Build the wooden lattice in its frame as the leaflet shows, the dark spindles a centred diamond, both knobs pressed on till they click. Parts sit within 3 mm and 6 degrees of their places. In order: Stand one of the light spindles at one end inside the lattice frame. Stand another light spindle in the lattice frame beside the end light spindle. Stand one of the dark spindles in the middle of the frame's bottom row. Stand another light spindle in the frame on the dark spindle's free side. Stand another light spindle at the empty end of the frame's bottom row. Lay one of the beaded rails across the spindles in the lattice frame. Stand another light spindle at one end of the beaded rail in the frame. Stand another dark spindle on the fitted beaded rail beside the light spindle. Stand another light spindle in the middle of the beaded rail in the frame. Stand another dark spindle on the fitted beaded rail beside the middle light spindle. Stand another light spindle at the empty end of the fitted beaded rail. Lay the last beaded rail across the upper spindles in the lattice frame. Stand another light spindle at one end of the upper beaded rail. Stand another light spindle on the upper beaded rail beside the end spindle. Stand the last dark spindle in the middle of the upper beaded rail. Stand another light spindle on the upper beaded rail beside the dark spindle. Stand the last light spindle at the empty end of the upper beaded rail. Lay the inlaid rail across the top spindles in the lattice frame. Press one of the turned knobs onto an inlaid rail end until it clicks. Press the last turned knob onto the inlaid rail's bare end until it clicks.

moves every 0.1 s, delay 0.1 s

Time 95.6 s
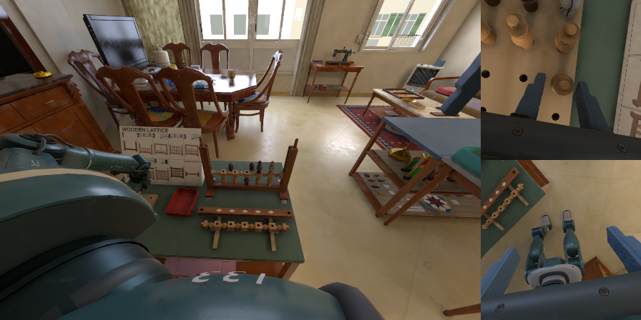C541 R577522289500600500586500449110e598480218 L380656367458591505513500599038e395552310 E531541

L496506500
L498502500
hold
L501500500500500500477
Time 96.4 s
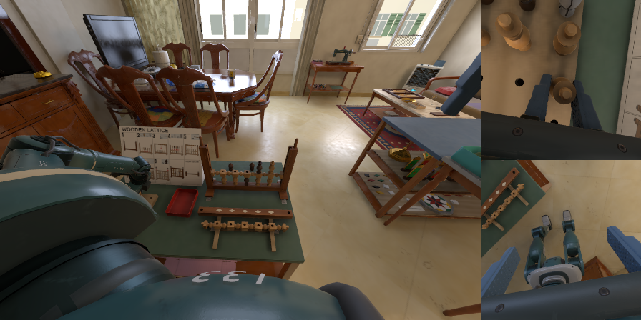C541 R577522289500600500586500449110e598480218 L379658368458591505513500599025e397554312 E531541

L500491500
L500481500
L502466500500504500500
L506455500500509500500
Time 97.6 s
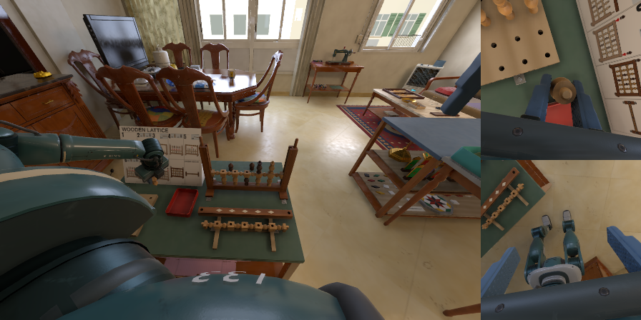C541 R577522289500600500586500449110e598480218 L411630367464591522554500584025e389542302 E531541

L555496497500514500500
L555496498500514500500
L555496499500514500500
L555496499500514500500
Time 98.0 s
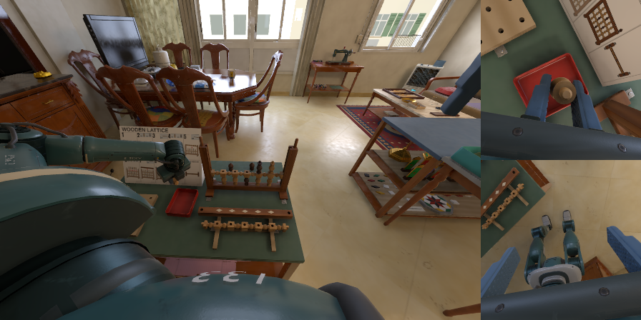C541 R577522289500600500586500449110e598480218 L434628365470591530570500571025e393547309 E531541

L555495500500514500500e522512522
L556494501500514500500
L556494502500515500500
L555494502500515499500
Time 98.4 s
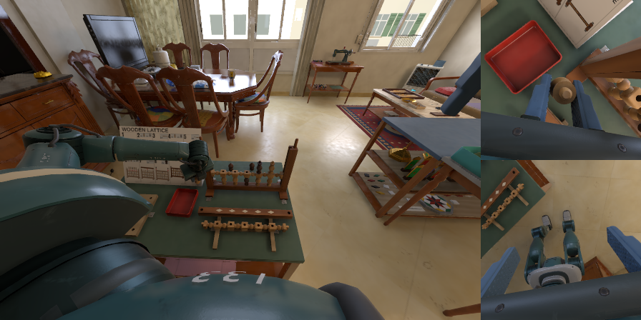C541 R577522289500600500586500449110e598480218 L458626365476590535583500555025e402553318 E531541

L555493503500514499500
L555493503500514500500
L555493504500515500500
L554493505500515500500
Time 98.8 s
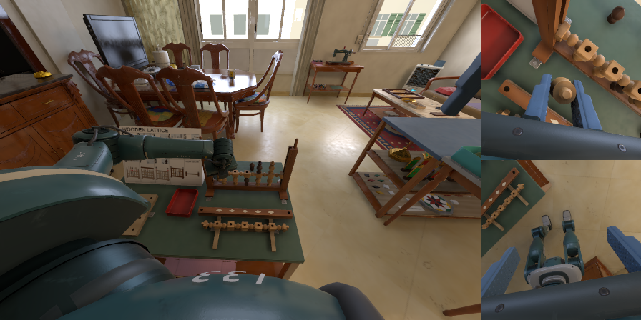C541 R577522289500600500586500449110e598480218 L479623366484591539592500538025e416558327 E531541

L554494509500516500500
L551496514500517499500
L540502526500517499500
L527508536500517500500
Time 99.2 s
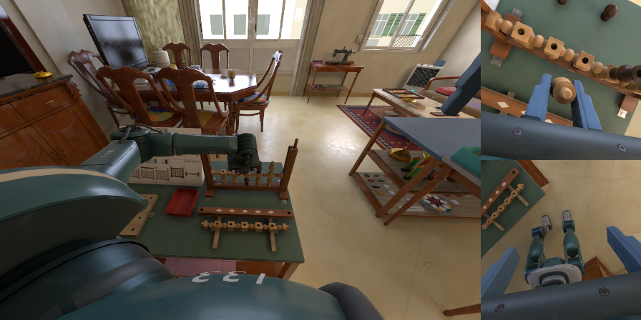C541 R577522289500600500586500449110e598480218 L504620371495591542599500512025e432561333 E531541

L513510533500513500500
L504508524500508499500
L500505513500504499500
hold
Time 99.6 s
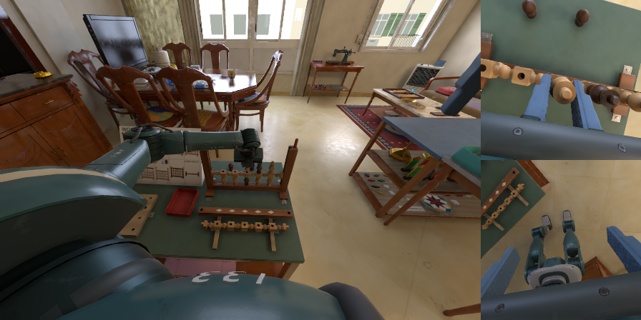C541 R577522289500600500586500449110e598480218 L510624384502591542600500496025e438561335 E531541

hold
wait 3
L499501499
hold
hold
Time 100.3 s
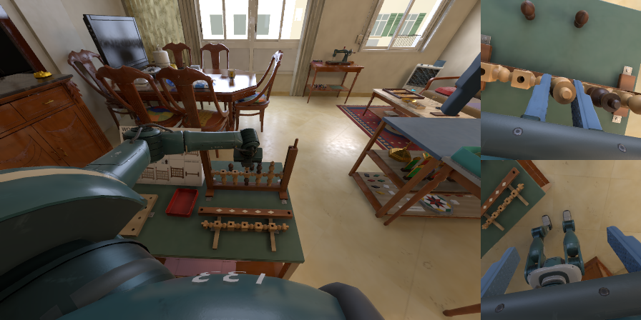C541 R577522289500600500586500449110e598480218 L509624384502591542600500496025e438562335 E531541

hold
L501501500
L501503499
L501505499
L501505500
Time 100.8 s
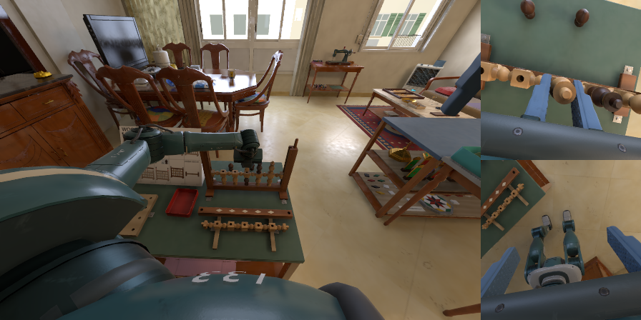C541 R577522289500600500586500449110e598480218 L510625384502591542600500496025e438562335 E531541

L500505500
L500506500
L500506500
L500506500
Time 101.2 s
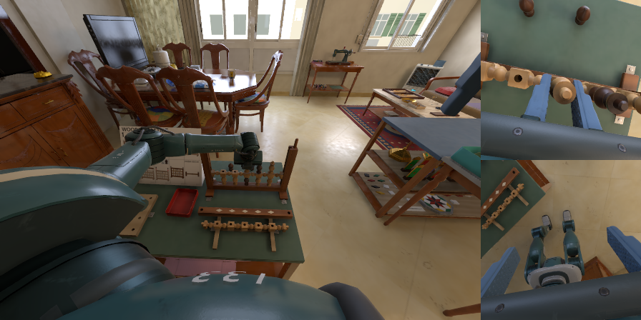C541 R577522289500600500586500449110e598480218 L510627384502591542600500496025e439563334 E531541

L500504500
L500502500
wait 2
L500502500500500500513
hold
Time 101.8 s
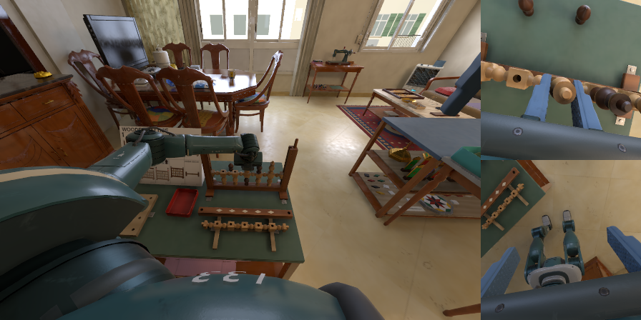C541 R577522289500600500586500449110e598480218 L510629384502591542600500496025e439563334 E531541

hold
hold
L499497495500499500500
L499493487500498500500
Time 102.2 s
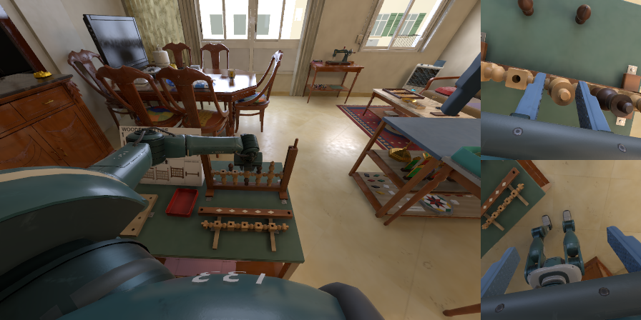C541 R577522289500600500586500449110e598480218 L510629384502591542600500496038e439564334 E531541

L496486476500495500500
L491480464500492501500
L479480464500490501500
L462487474500488500500
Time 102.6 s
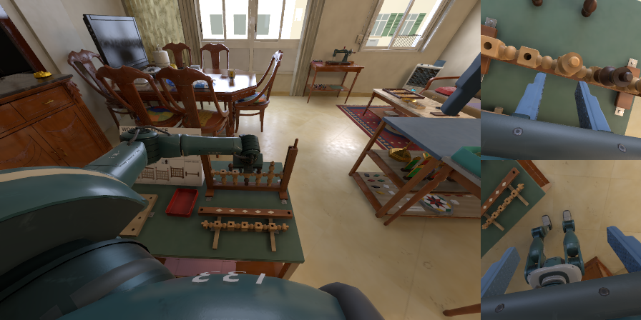C541 R577522289499600500586500449110e598480218 L508624374499591542600500503038e435562334 E531541

L448494485500488500500
L442498492499489500500
L441500495499489500500
L442501495500488500500
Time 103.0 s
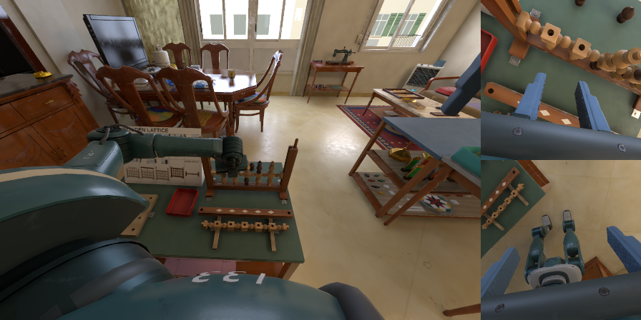C541 R577522289499600500586500449110e598480218 L488620366492591542598500519038e419558328 E531541

L443502494500488501500
L443502494500488501500
L443503493500488500500
L443504492500488500500
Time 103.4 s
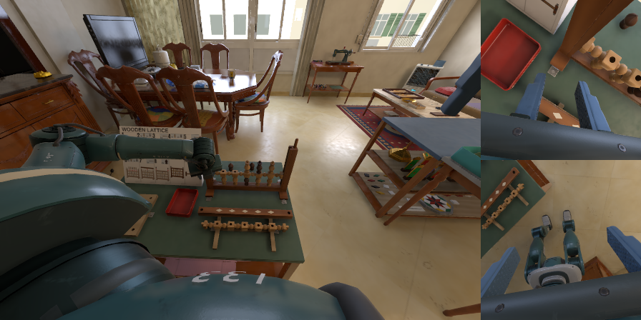C541 R577522289499600500586500449110e598480218 L467621364486591540594500534038e402552318 E531541

L443504491499487500500
L443505491499487500500
L444505490500487500500
L444506489500486501500
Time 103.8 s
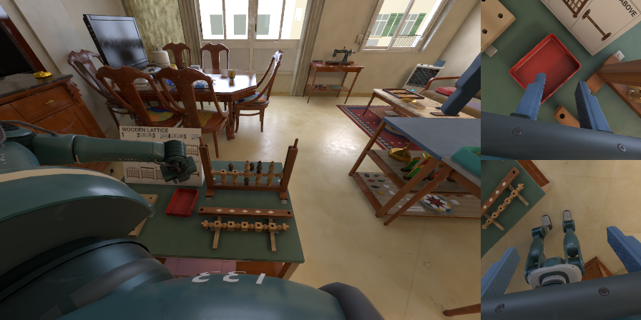C541 R577522289499600500586500449110e598480218 L439623360478591536585500552038e390544305 E531541

L444506488500486501500
L444507488500485500500e488486475
L444507487500485500500
L444506488500486500500
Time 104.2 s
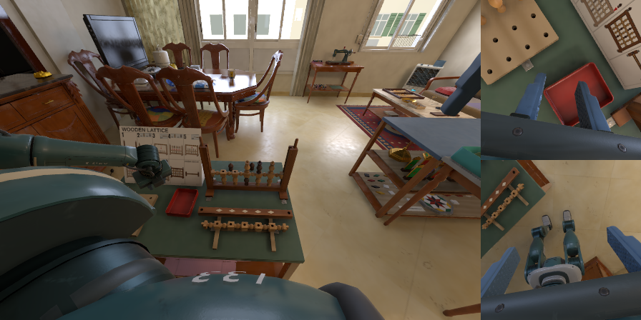C541 R577522289499600500586500449110e598480218 L418625356471591531574500567038e384536294 E531541

L444507487500486500500
L445507487500486500500
L445507488500486500500
L445507487500486500500
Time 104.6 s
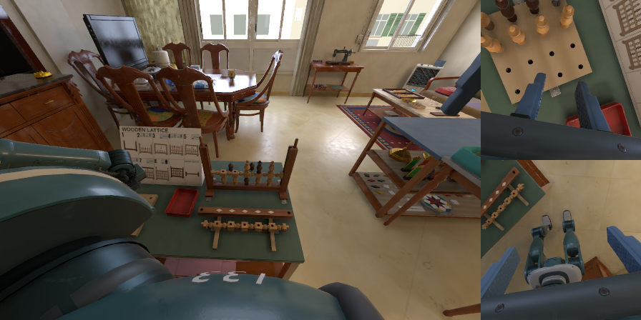C541 R577522289499600500586500449110e598480218 L391629350465591524556500583038e382530286 E531541

L445508487500485501500
L446511488500485501500e499502498
L453520489500484500500
L464533491500482500500
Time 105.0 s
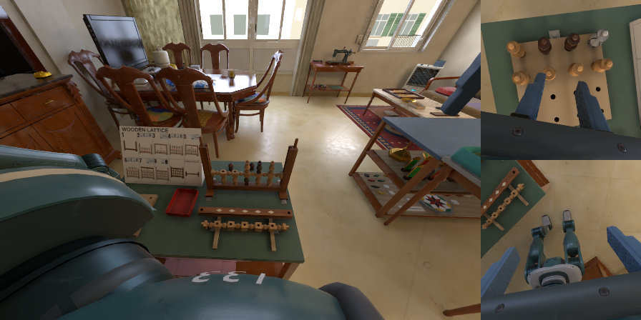C541 R577522289499600500586500449110e598480218 L370632345461591516539500592038e381528284 E531541

L477537494500484500500
L490531498500489501500
L497520499500494501500
hold
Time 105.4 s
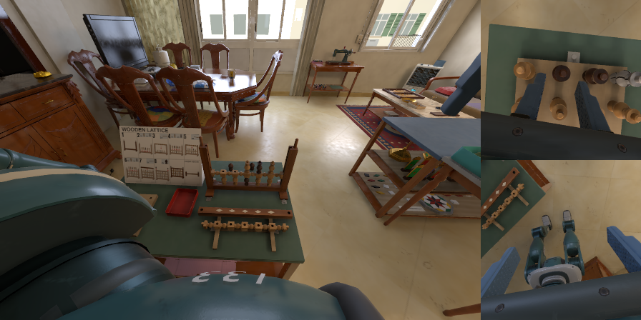C541 R577522289500600500586500449110e598480217 L356646342458591506515500599038e384536292 E531541

L500501500500499500500
hold
hold
L499505501
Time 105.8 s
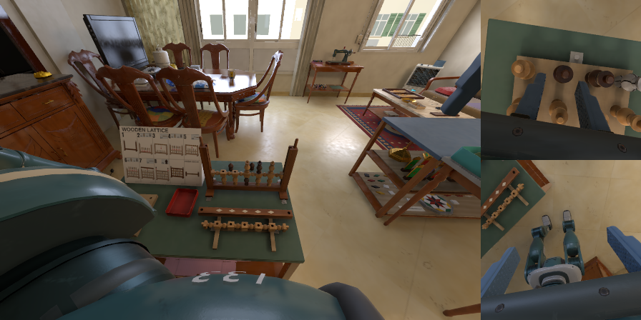C541 R577522289500600500586500449110e598480218 L356648342458591505513500599038e384537294 E531541

L496510501
L492516502
L490520502
L492518502
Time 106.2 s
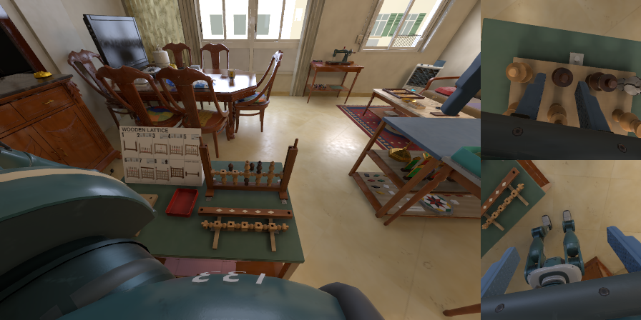C541 R577522289500600500586500449110e598480218 L354652342458591505513500599038e386540297 E531541

L494513501
L497506500
L499502500
hold
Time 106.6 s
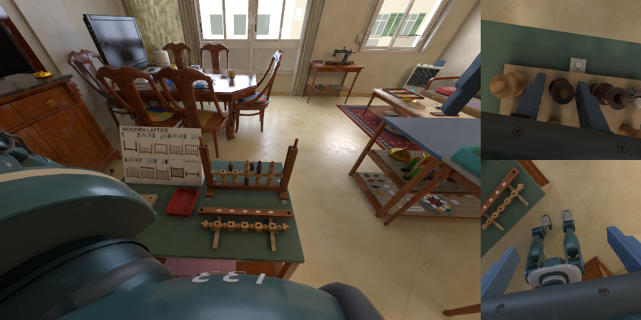C541 R577522289500600500586500449110e598480218 L352658343458591505513500599038e388544301 E531541

L500500500500500500477
hold
hold
hold
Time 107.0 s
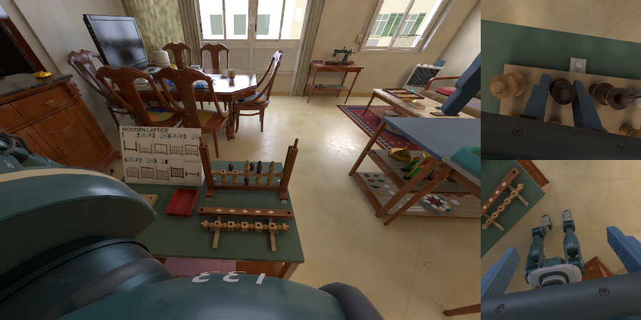C541 R577522289500600500586500449110e598480218 L352658343458591505513500599026e388545302 E531541

hold
hold
L500498500
L500490500
L501480500501501500500
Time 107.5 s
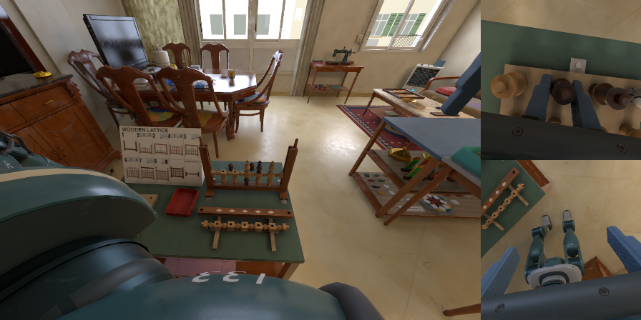C541 R577522289500600500586500449110e598480218 L352658343458591505513500599025e388544301 E531541

L503465500501504500500
L507454501500508499500e485472466
L518453504499512499500e487474464
L531460507499514500500
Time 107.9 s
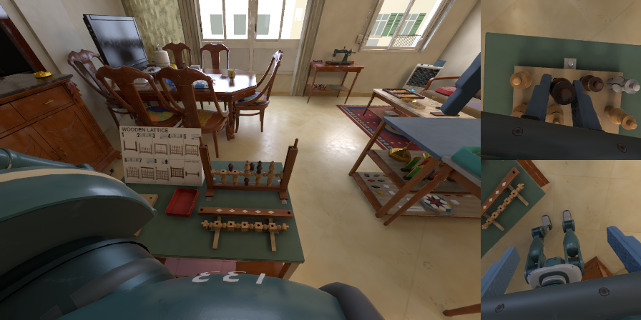C541 R577522289500600500586500449110e598480218 L353644343458591508519500598025e383535292 E531541

L543473510500514500500
L551486511500514500500
L555494512500513500500
L556497512500512500500
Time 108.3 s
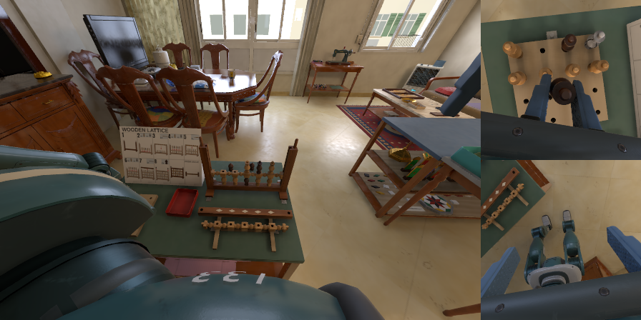C541 R577523289500600500586500449110e598480218 L373632347461591517541500591025e381529284 E531541

L555498511500512500500
L555498511500512500500
L555497511500512500500
L556497512500512500500
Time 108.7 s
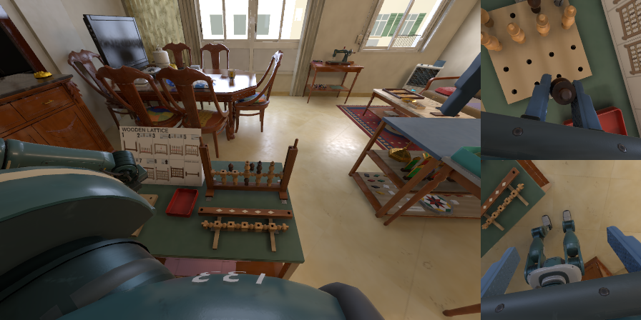C541 R577523289500600500586500449110e598480218 L394630351464590523554500584025e382532289 E531541

L555498512500511500500
L555498511499511500500
L555497511500512500500
L556497511500512499500
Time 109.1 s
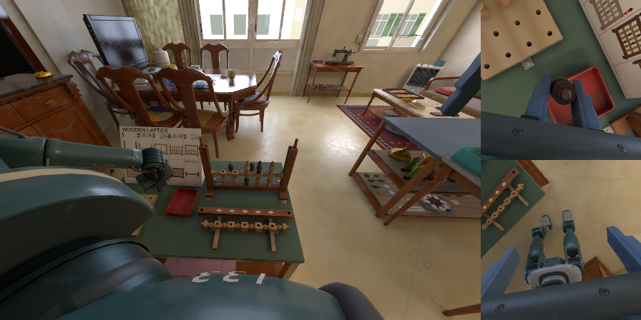C541 R577523289500600500586500449110e598480218 L420629357469591529569500572025e386539298 E531541

L556496511500512499500
L556496511500512500500
L555496510500512500500
L555495510500512500500e528516528
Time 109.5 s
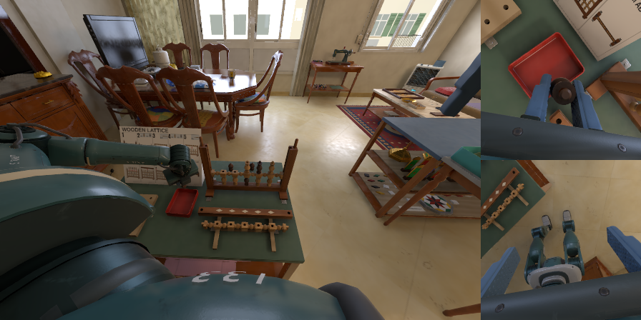C541 R577522289500600500586500449110e598480218 L445627361475591534581500559025e394547310 E531541

L555494510500512500500e530514527
L555493509500512500500e532512526
L555492507500513500500
L555491508500513500500
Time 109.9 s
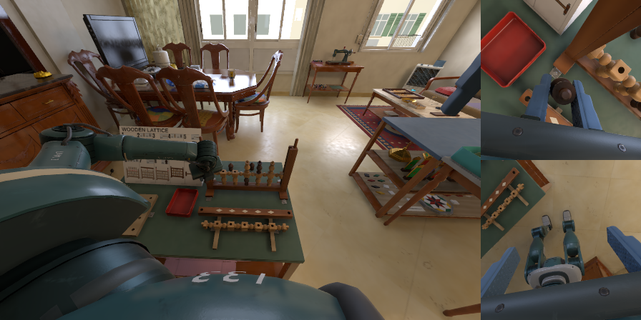C541 R577522289500600500586500449110e598479218 L468624365482591538590500543025e406554321 E531541

L555491510500513499500
L553493515500513499500
L541500528500515500500
L526507538500515500500
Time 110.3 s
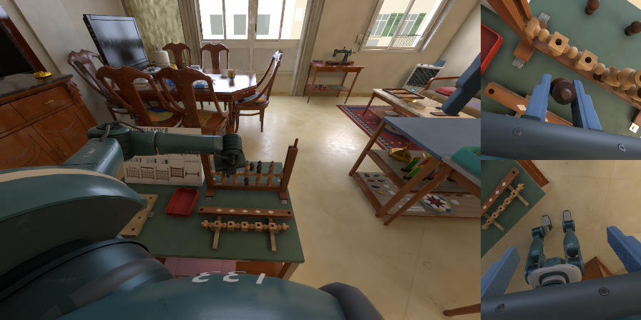C541 R577522289500600500586500449110e598480218 L491621371490591541597500524025e422557330 E531541

L511509535500511499500
L502507526501507499500
L499504514
hold
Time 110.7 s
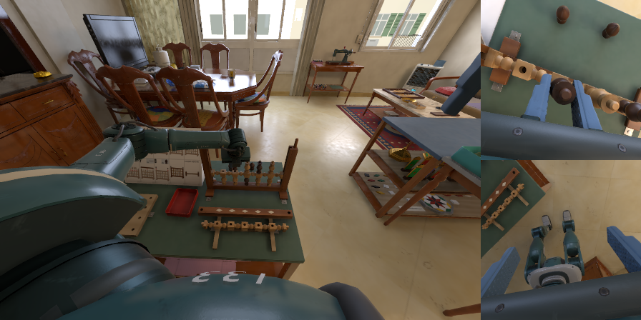C541 R577522289500600500586500449110e598479218 L496624384496591542599500510025e429559333 E531541

L499500500500501500500
L499500500
hold
hold
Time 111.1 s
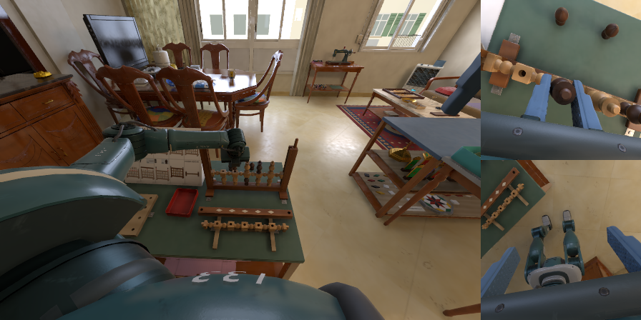C541 R577522289500600500586500449110e598480218 L495624384496591542600500509025e429559333 E531541

L500502500
L499505499
L499506499
L500506500
L500506500
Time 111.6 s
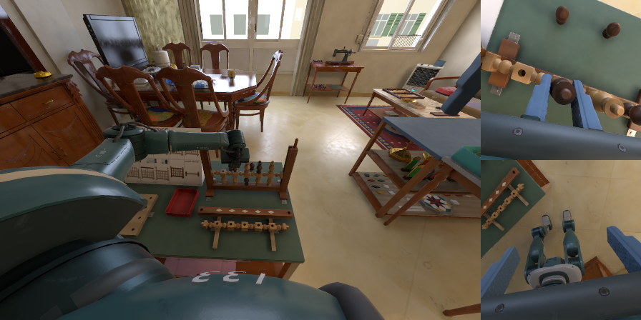C541 R577522289500600500586500449110e598480218 L495626384496591542600500509025e429559332 E531541

L500506500
L500506500
L500505500
L500503500
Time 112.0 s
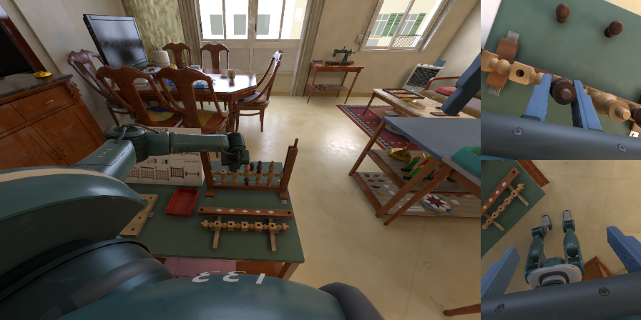C541 R577522289500600500586500449110e598480218 L495628384496591542600500509025e429560332 E531541

hold
hold
L500501500500500500513
hold
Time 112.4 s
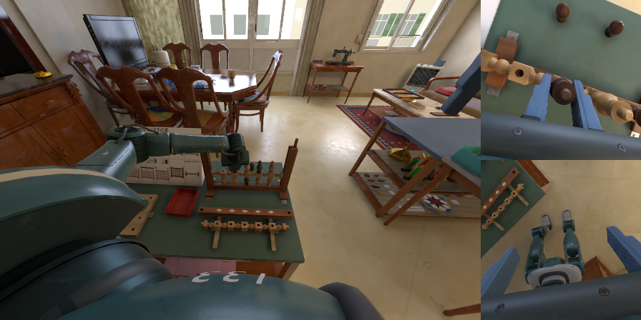C541 R577522289500600500586500449110e598480218 L495629384496590542600500509025e429560332 E531541

hold
hold
L500498496500499500500
L501494489500497500500
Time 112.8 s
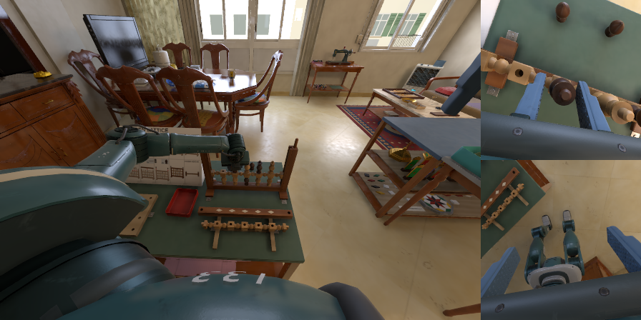C541 R577522289500600500586500449110e598480218 L495629384496590542600500509038e429561332 E531541

L500487478500494500500
L498481465500491500500
L486482463500489500500
L467489472500487501500
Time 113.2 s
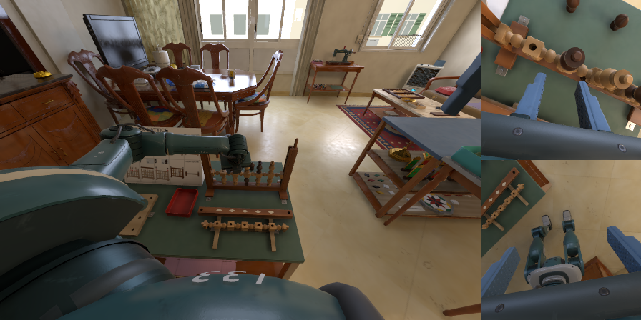C541 R577522289499600500586500449110e598480218 L495624375493591542599500517038e427559332 E531541

L453497481499487501500
L447502488499487500500
L446505491500488500500
L446505491500488500500
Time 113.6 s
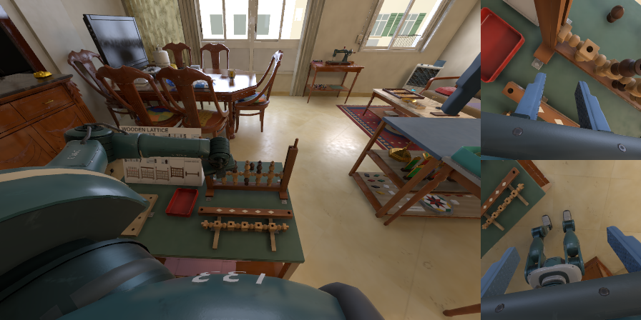C541 R577522289499600500586500449110e598480218 L475622365485591539593500537038e414556326 E531541

L446505489500488500500
L446505487500488500500
L447505486500488501500
L448505485499487501500
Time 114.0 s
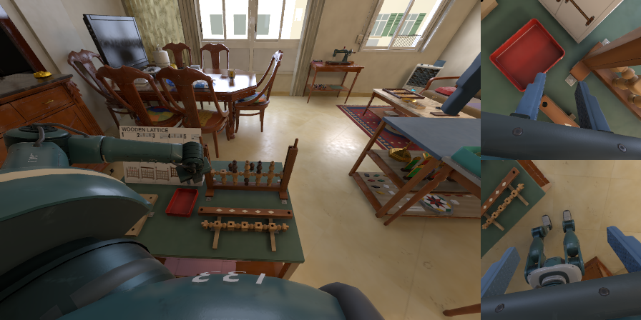C541 R577522289499600500586500449110e598480218 L452624361478591536585499553038e399550315 E531541

L448505484499487500500
L448505482500487500500
L449505481500487500500
L450505480500487500500
